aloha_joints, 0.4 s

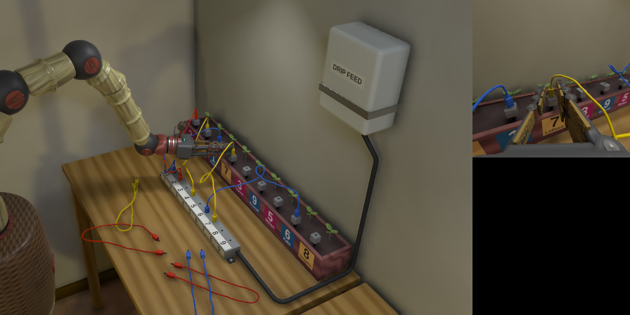R joints -29 43 30 83 -139 64 -17, 817 245 153, 98 -13 -14, -13 -99 3, 24. Torso joints 261. Base. Camera 344 -1210 1141, 28 78 -56, 95 -31 3
[-0.501, 0.752, 0.528, 1.455, -2.426, 1.117, -0.292, 0.18, 0.261, 0.000, 0.000, 0.000]

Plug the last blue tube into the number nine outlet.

[-0.589, 0.561, 0.534, 1.629, -2.203, 1.101, -0.337, 0.38, 0.261, 0.000, 0.000, 0.000]
